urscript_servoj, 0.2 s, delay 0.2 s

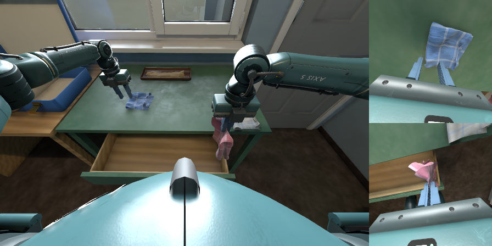R joints 93 42 -89 121 -87 91 -102, 371 -134 872, 0 0 -100, 0 -100 0, 3. L joints 91 31 -104 47 106 -79 12, 617 285 809, 0 -11 -99, -6 -99 11, 38. Torso joints 285. Base. Head 0 50. Camera 107 0 1209, 65 0 -76, 0 -100 0
servoj([1.6171, 0.7410, -1.5534, 2.1116, -1.5151, 1.5959, -1.7733]) # right
rq_move(248) # right
servoj([1.5895, 0.5337, -1.8160, 0.8271, 1.8492, -1.3813, 0.2037]) # left
rq_move(167) # left
set_torso([0.285])
set_base([0.000, 0.000, 0.0000])
set_head([0.0012, 0.8690])

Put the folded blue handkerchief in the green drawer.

servoj([1.6075, 0.7522, -1.5594, 2.1323, -1.5263, 1.5885, -1.7640]) # right
rq_move(246) # right
servoj([1.5559, 0.4276, -1.8061, 0.6248, 1.8486, -1.3976, 0.1846]) # left
